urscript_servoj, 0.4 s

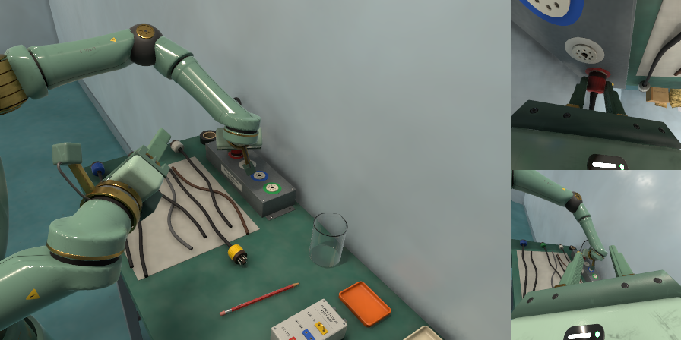R joints 96 9 -85 73 -21 50 38, 482 179 1190, -28 96 0, 68 20 70, 48. L joints 115 62 -135 81 -147 116 -79, 419 611 926, -35 62 -70, -87 -50 0, 30. Torso joints 301. Camera 822 -232 1525, -31 75 -58, 92 40 3
servoj([1.6834, 0.1627, -1.4769, 1.2741, -0.3714, 0.8793, 0.6654]) # right
rq_move(143) # right
servoj([2.0009, 1.0906, -2.3562, 1.4134, -2.5704, 2.0237, -1.3826]) # left
rq_move(185) # left
set_torso([0.301])

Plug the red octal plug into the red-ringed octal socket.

servoj([1.6829, 0.1658, -1.4764, 1.2799, -0.3709, 0.8763, 0.6661]) # right
servoj([2.0163, 1.0944, -2.3635, 1.4269, -2.5765, 2.0364, -1.3858]) # left
rq_move(255) # left
